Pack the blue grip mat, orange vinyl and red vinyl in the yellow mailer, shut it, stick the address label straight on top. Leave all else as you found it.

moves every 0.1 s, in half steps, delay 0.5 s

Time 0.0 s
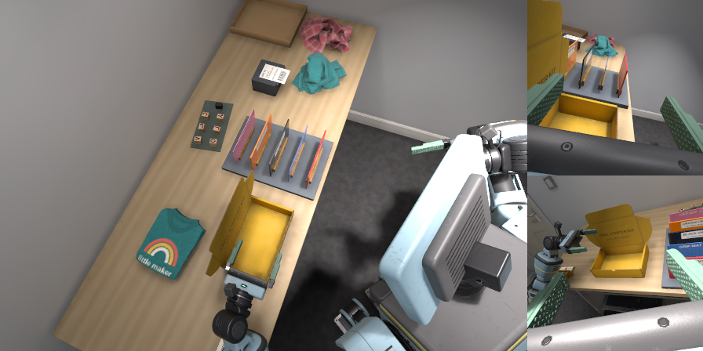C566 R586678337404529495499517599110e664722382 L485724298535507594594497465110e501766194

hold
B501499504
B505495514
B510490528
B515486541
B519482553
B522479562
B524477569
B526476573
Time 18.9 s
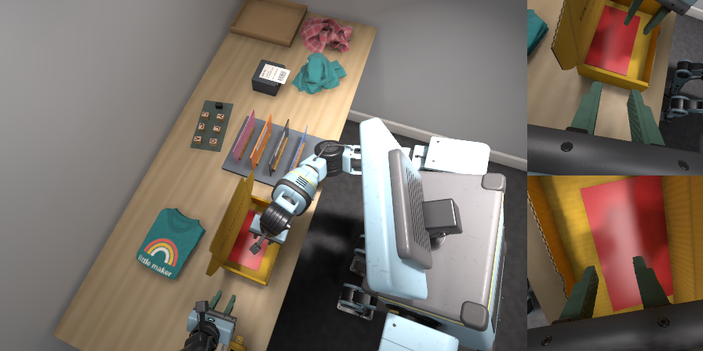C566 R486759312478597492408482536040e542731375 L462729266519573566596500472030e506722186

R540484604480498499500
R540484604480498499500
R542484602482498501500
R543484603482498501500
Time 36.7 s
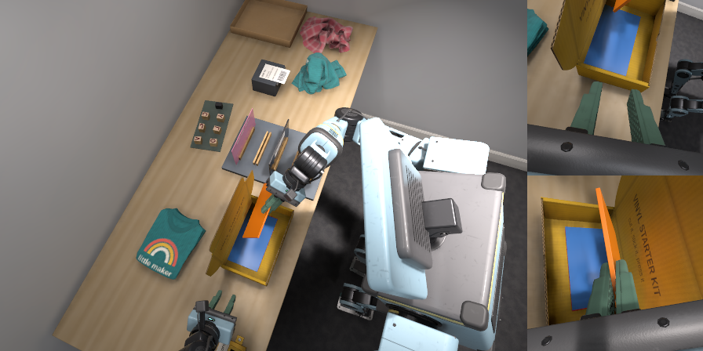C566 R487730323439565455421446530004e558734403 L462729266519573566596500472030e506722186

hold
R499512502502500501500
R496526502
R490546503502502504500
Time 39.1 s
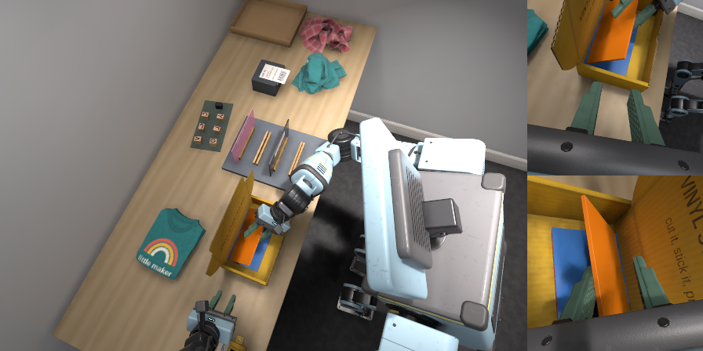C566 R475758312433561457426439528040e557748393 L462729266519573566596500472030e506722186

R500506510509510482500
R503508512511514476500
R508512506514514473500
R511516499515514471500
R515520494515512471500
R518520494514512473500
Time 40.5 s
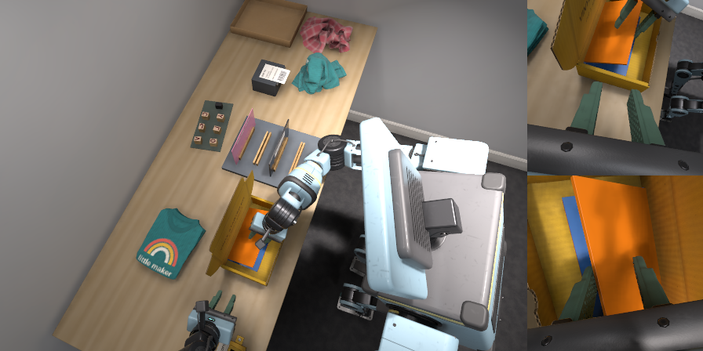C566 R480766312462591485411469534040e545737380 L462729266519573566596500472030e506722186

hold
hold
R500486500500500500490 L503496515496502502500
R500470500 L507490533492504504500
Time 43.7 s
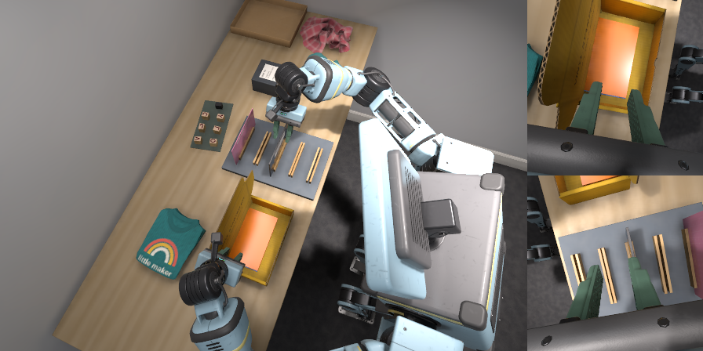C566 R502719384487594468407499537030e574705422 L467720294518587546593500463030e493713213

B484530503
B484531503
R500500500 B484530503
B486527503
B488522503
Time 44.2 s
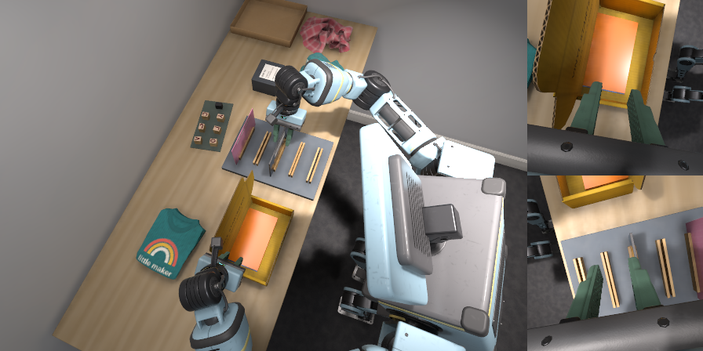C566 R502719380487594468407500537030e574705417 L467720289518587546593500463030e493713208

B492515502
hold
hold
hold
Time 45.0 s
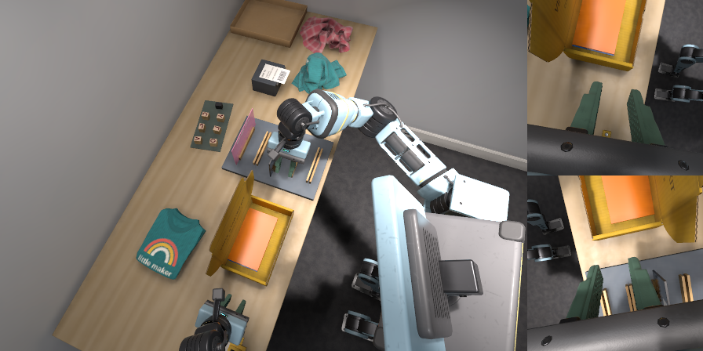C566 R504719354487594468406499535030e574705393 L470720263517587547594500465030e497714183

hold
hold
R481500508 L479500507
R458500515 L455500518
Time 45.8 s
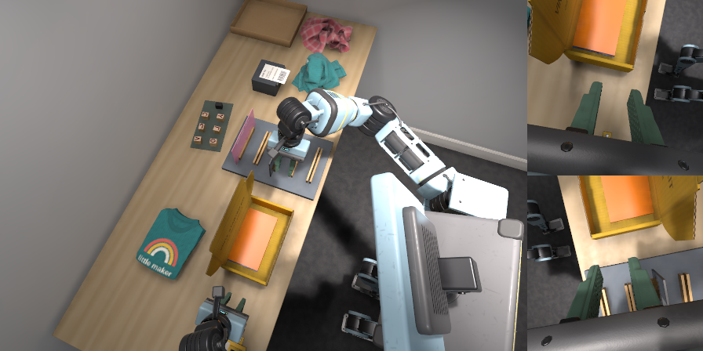C566 R504719355487594468406500535030e574705394 L470720264517587546593500464030e497714184

R442528512 L445524538
R465544495 L474540536
R481558485 L497552533502500501500
R489562478 L510558533
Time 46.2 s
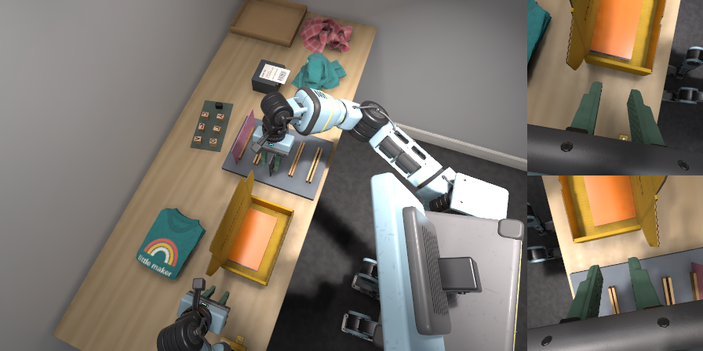C566 R491719360489594467406501535030e565702386 L456720269519587546593499464030e494710195

R492556481 L510552529
R496542486 L509538520
R499524492 L506524512
R500510497
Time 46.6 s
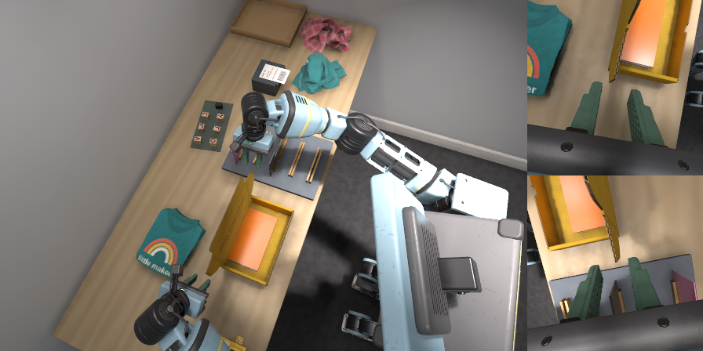C566 R478725362489594467406501535030e556700376 L445725277519587546593499464030e493706211

hold
R500500500
L500500500
R500500500500500500470 L500500500500500500470
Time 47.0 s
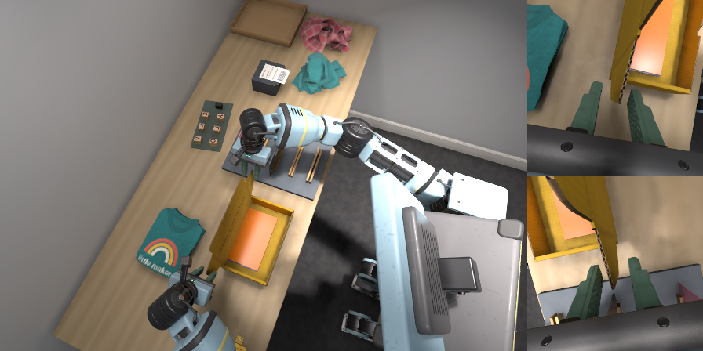C566 R476736358489594468406501535030e556707377 L446736283519586547593499464030e493713211

R500500500
hold
hold
hold
hold
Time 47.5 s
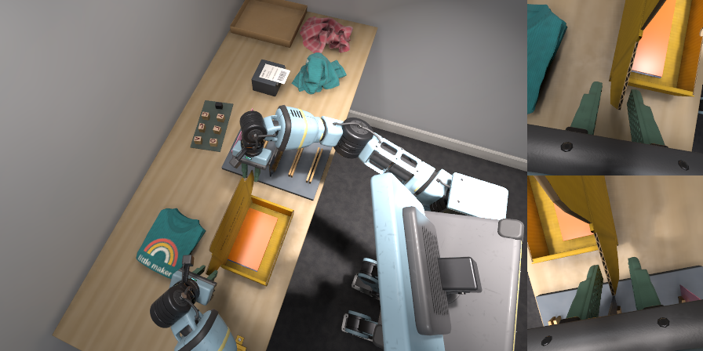C566 R476738358489594468407501535030e556708377 L447738284519586547593499464030e493714211

R501500498500502500500 L500500500500496500500
R502500497500510500500 L503500500500490500500
R507500495500520503500 L508500499499480502500
R512500492502532504500 L515500497500468503500
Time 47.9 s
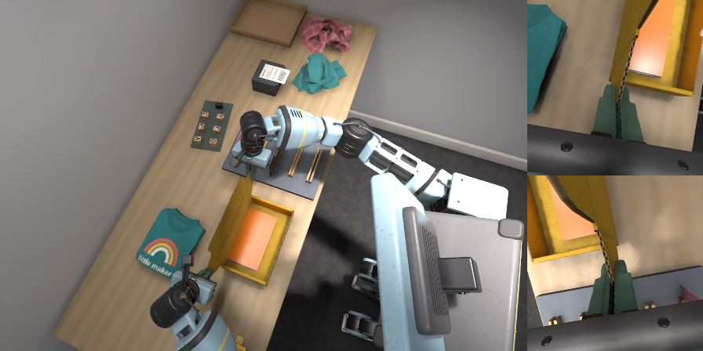C566 R476738358489594468407501536002e556708377 L447738284519586547593499464002e493714211

R514500488502540504500 L520502498500460503500
R514502488500542503500 L520500498500458503500
R513502487500544503500 L520502501502456501500
R513502487499544504500 L519502502502456501500
R512502484499544504500 L519502502502456501500
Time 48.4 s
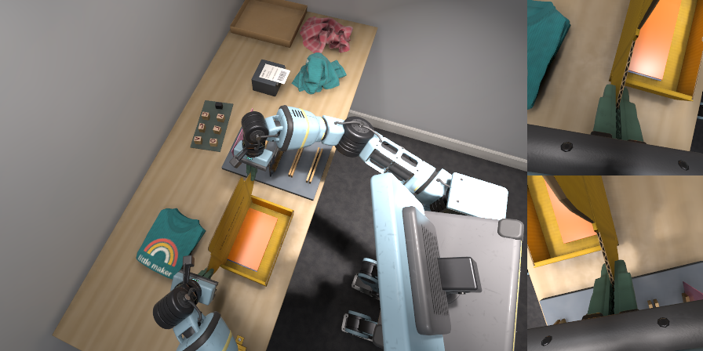C566 R477738358487594468409501540002e558709379 L447738284516586548595499469002e493715208

R511502483499544504500 L519502505502456501500
R511502483499544504500 L519502505502456501500
R511504483499544507500 L519504505503456502500
R511504480500544510500 L521504506503456505500
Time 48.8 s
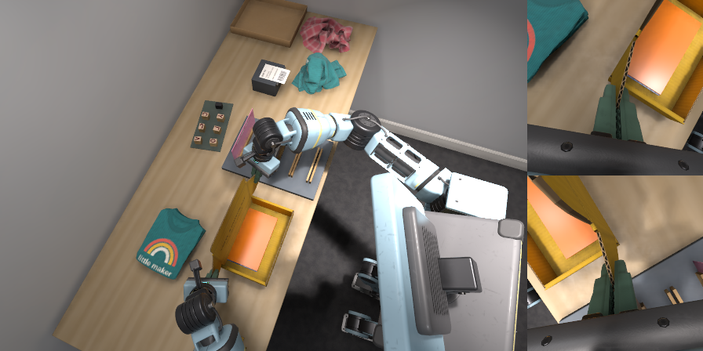C566 R480738356476594475424498565002e565711386 L451738283499586551600502498002e494719196

R511506480500542510500 L521504506505456507500
R511506480500542513500 L521506506507458508500
R512508479500542516500e505500504 L521506506508460509500
R512510479499540517500 L521508506511460509500
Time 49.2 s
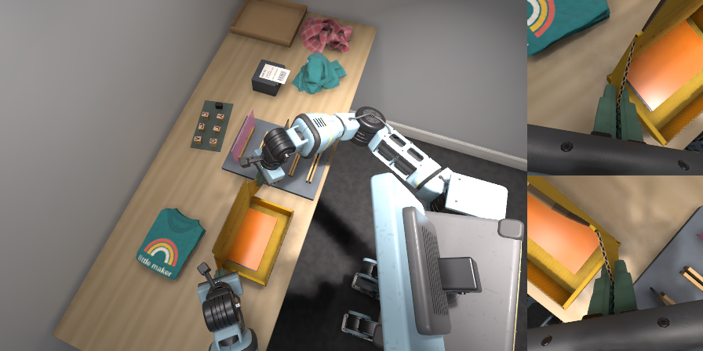C566 R483738353466593486454497588002e569712390 L455738283478584549594504535002e496721190

R512510479498538519500 L522508507513460510500
R512514479498536522500 L523510506514462514500
R515516478500534526500 L523514506516466515500
R516520480500530528500 L523518503518470519500e502522517
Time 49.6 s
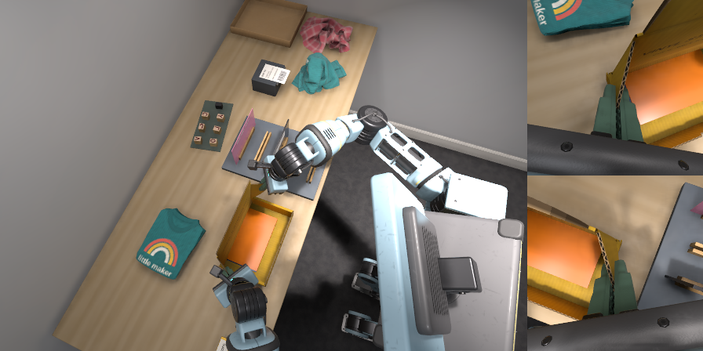C566 R485739349456590499485494599002e570713391 L459739284458580543577506564002e496722189

R518524481502526532500 L524520501520474523500
R518524484504518531500 L523520500517482524500
R513520490504508524500 L516516500511492519500
R508516493505500517500 L508512499504498514500e501504498
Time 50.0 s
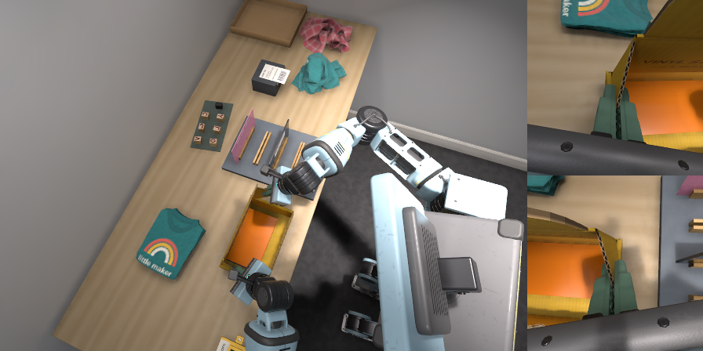C566 R488741345446583513516495599002e570714391 L464741285439571535554505584002e496725192

R507516495504500514500 L507510501504500511500e497484495
R507516495504500514500 L510510503504500511500e489448501
R507514495506498512500 L510510503503500510500e481400505
R507514495506498512500 L515512510503504510500e483374525
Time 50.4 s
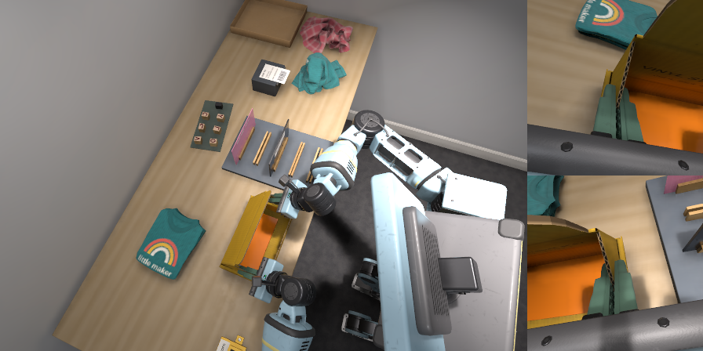C566 R492745342432568526536500593002e571720391 L469745285422554531536500593002e497732194

R507516495506498512500 L514512508503506510500e492358539
R505514494505496509500e504510501 L506510499501504508500e502368542
Re500502500 L498504496e506420525
R501506493502496501500 L497500498497502500500e503468505
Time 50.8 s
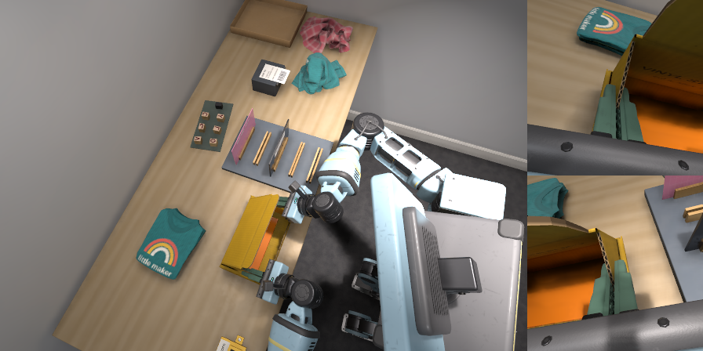C566 R494747341425559530537501593002e572724392 L471748285415543532535499594002e496729193

hold
hold
R500500500500500500500
hold
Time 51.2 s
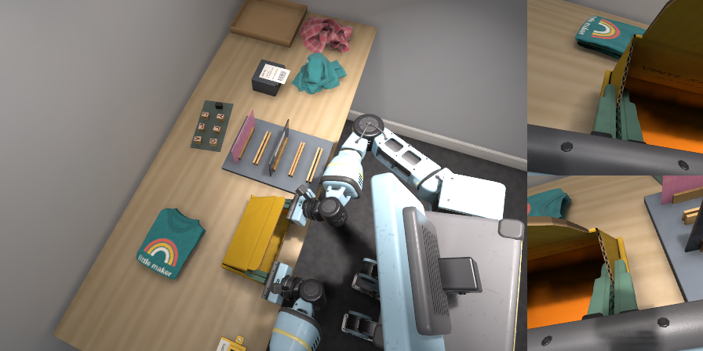C566 R495750341420551532537501593002e574726392 L473750284412534533535499594002e494702200

hold
hold
R500500500500500500500
hold
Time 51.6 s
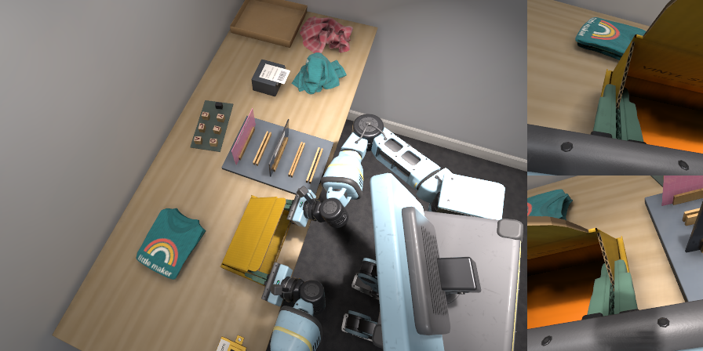C566 R495750340419550532537500593002e573726392 L473750284412533534536500593002e495699201

hold
hold
R500500500500500500540
R500500500500500500540
R500500500499500502535
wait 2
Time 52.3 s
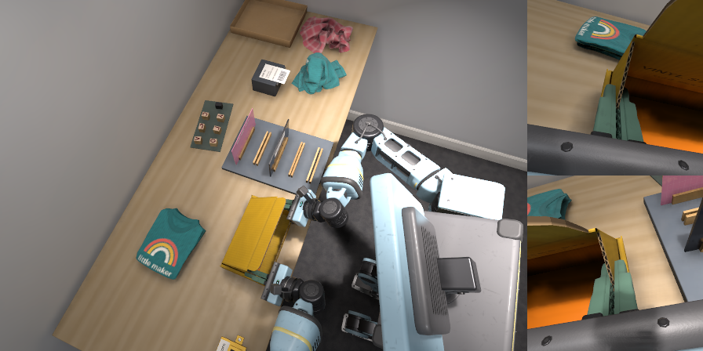C566 R496750341420551532538500593002e573726392 L473750284412534534536500593002e495699201

hold
hold
R505498497503498500500
R515494491503496500500
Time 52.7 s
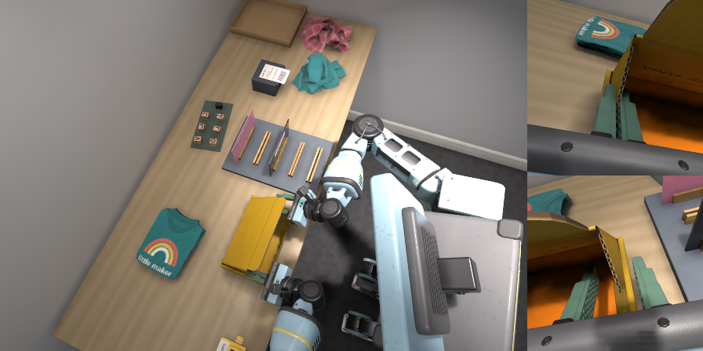C566 R496750340420550532538501593045e573726392 L473750284412534534536500593002e495698200

R531482486503496500500
R546470488501496498500
R550466501508488493500
R545466523516478490500
R535466540524468483500
R524464547530462478500e584444546
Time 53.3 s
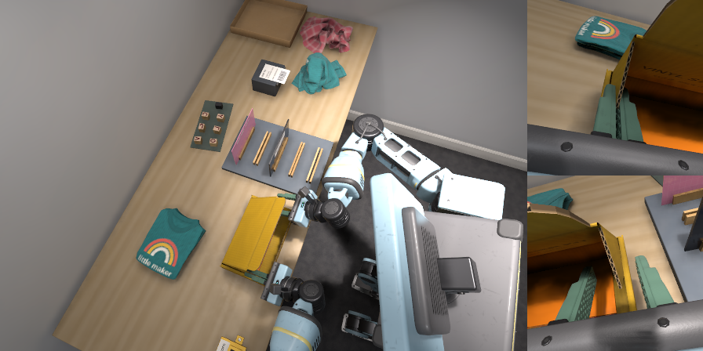C566 R497749340419550531536500593045e573726392 L473750284412534534536500593002e495698200

R513456536533458478500e571440533
R504448518533456478500
R496440505533456478500
R493438499533456478500
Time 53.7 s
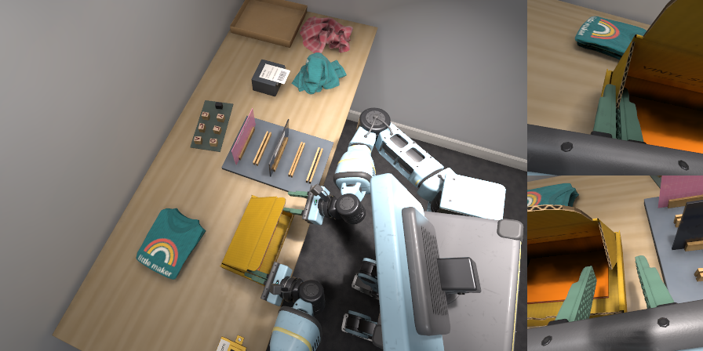C566 R507742340419551527527492596045e579721397 L473750284412534534536500593002e495698200

R491438493534456476500
R486442486534456476500
R472452468533456478500
R457466451533456478500
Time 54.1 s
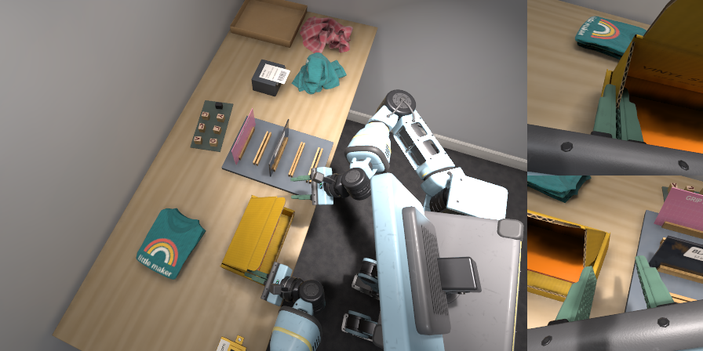C566 R510733347421559515494468595045e594710404 L473750284412534534536500593002e495698200

R444480432534456476500e412456443
R433490421536456477500e403454426
R427492414535456479500e405458414
R429494413532458479500
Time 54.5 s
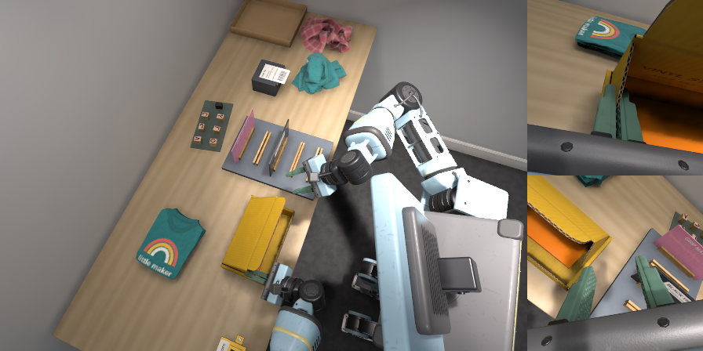C566 R508719346428569506459450576045e592699403 L473750284412534534536500593002e495698201

R437500412526466483500
R444508410520474488500
R462516419511484493500
R485524435504494498500
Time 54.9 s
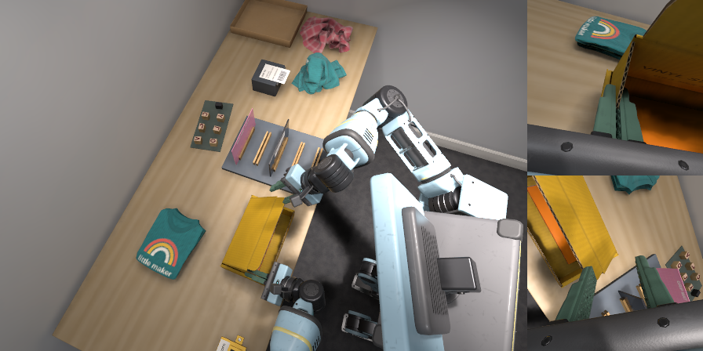C566 R497714332440580503429445544045e574690390 L473750284412534534536500593002e495698201

R507528459
R521530476
R528532487
R529534490
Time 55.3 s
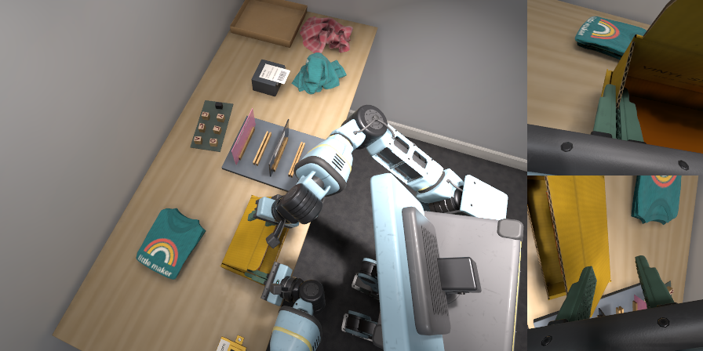C566 R483714312450586505414450512045e556684369 L473750284412534534536500593002e495698201

R523540490
R518546494
R511548496500498497500
R503546500
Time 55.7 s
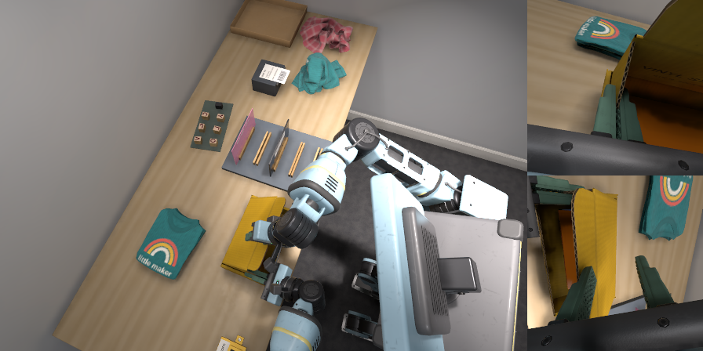C566 R483720302450587506414450509045e552686363 L473750284412534534536500593002e495698201

R500540500
R499530502
R502520501
hold
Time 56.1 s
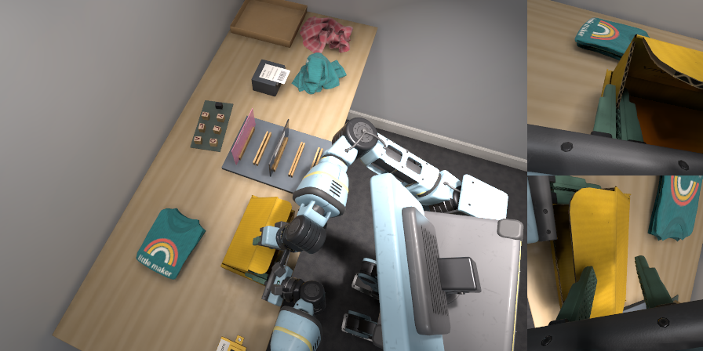C566 R488727301450586506414449509044e552688365 L473750284412533534536500593002e495699201

hold
hold
L497498500500498497514
hold
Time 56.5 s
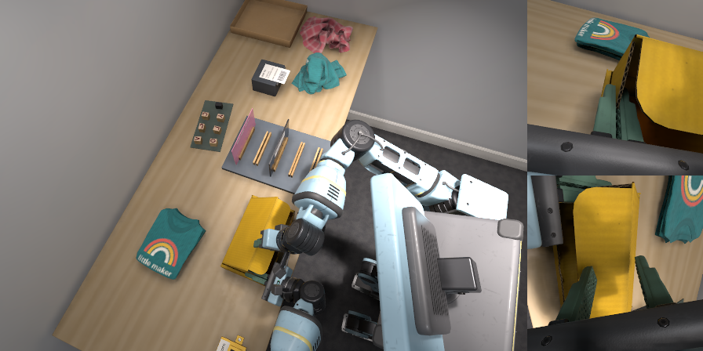C566 R487733301450586506414450508045e551692365 L473750284412533534536500593002e495699201

L500500500
R498504503
R498502503 L504500498498500499500
R499498504 L514496496497500495500
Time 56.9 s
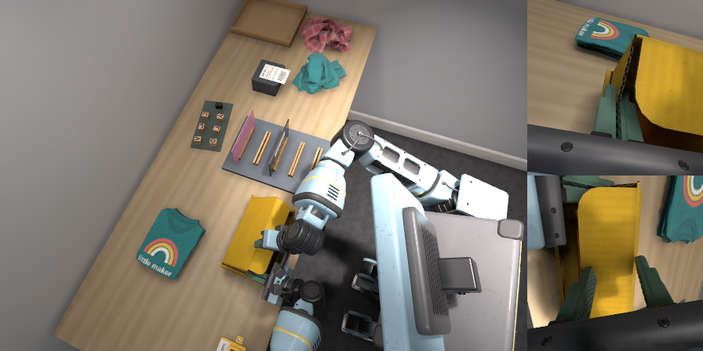C566 R488734300450587506414450509045e551692365 L473750284412533534536500593002e495699201

R501494506499502502500 L527490488496502489500
R502492507 L539484477492504484500
R502492507500502500500 L537480466489510476500e516462441
R501496506500502500500e504490501 L519480451484520472500e530460398
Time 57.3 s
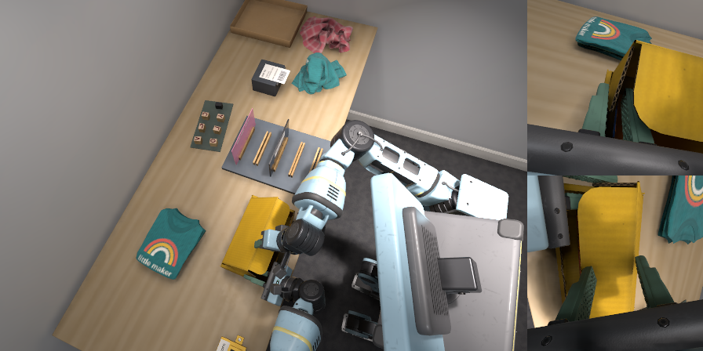C566 R488734300451587505414450509045e551692365 L473750284412534534536500593016e495698201

L495484448482532471500e545468370
R500506500 L471490459481542472500e551480377
R503510500 L456494478483546476500e545486411
R504514498 L452496500485546480500e530476460
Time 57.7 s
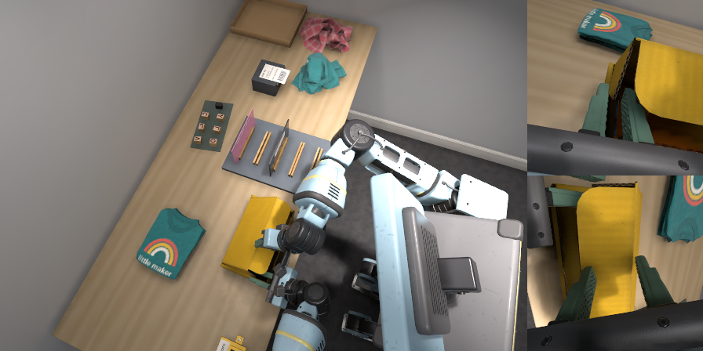C566 R488733301450587505414450509045e552692366 L477748282415540534537500593016e496696197

R506516499 L449498513486544486500e513468500
R507518498 L449498519486542489500e501474518
R507518498 L454498520486540489500e488500521
R507518498 L457498519487538490500e477526525
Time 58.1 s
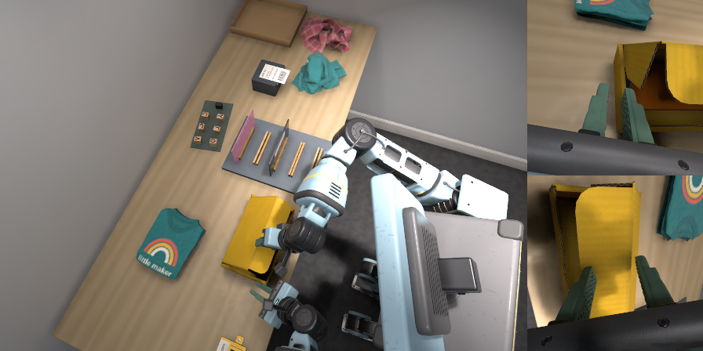C566 R489733301451587506414450510045e552691366 L478744271435562543556502583016e504689174

R507520498 L455506531485542490500e464546543
R507524498 L452516551483550492500e453558572
R507524498 L454524568483554492500e453550601
R504524498 L461530579485550496500e461538620
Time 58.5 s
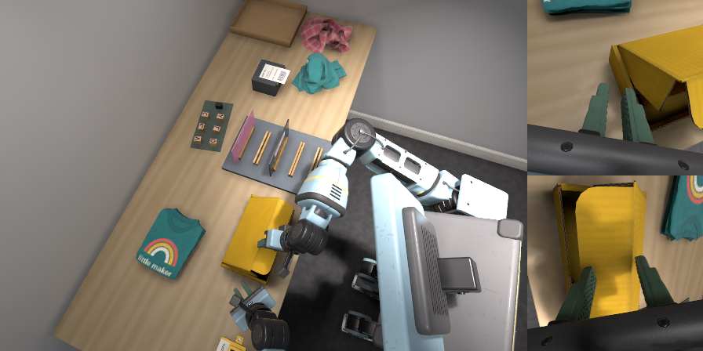C566 R490735300450587505414450510045e552692366 L467743273458574553580502560016e508684171

R504520498 L465530582487546500500
R503516500 L472532577490538500500
R500510500 L477532568490532500500
R500508500 L480534563492528501500
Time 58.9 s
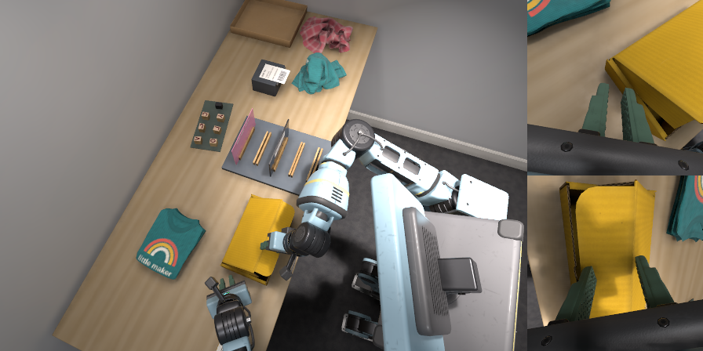C566 R492739300451587506414450510045e552693367 L457744280481582554595501532016e500692181

L494546569494522501500
L507558572494514501500
L512552558497508500500
L511538537
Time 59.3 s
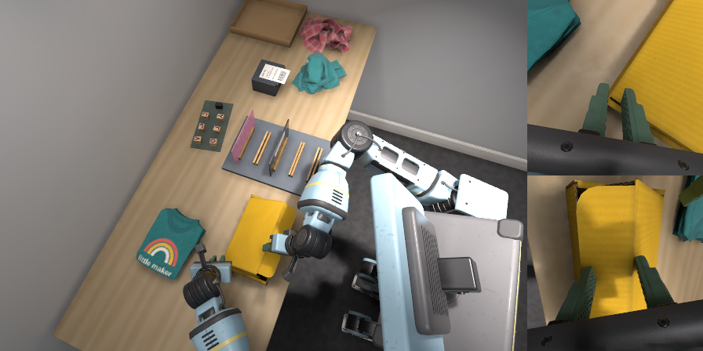C566 R493743299451587506414450510045e551695367 L450750297501587549600499499016e494700207

L506520515
hold
L497500500
hold
